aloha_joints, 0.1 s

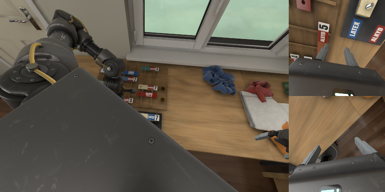R joints 91 45 -111 96 -70 -1 141, 517 -357 895, 0 0 -100, 0 -100 0, 110. L joints 72 62 -120 136 -60 -38 99, 255 359 809, 0 0 -100, -84 -54 0, 50. Torso joints 781. Head 40 60. Camera 101 43 1460, 38 32 -87, 64 -77 0
[1.257, 1.074, -2.097, 2.369, -1.054, -0.661, 1.732, 0.45, 1.590, 0.789, -1.933, 1.678, -1.223, -0.021, 2.453, 1.00, 0.781, 0.697, 1.049]

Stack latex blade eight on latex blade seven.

[1.210, 1.319, -2.104, 2.274, -0.874, -0.602, 1.332, 0.45, 1.589, 0.789, -1.933, 1.676, -1.223, -0.022, 2.453, 1.00, 0.781, 0.695, 1.048]
